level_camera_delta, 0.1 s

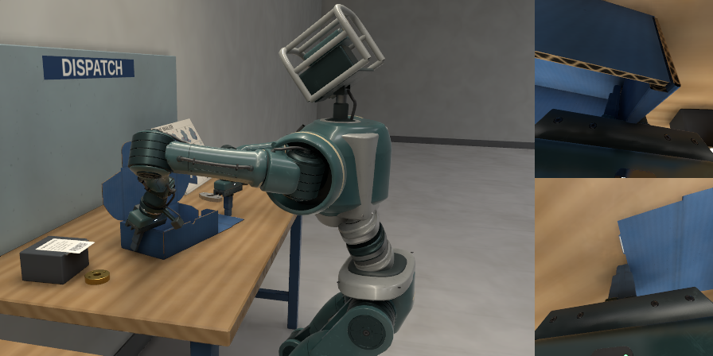R -128 502 1605, -1 100 1, -51 1 -86, 0. L -353 492 1255, -38 90 23, -51 1 -86, 14. Base. Camera 515, 0 23 97, 100 -2 0

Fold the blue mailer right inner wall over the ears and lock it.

R496485495497500502500 L497518499500499503500 B500500500
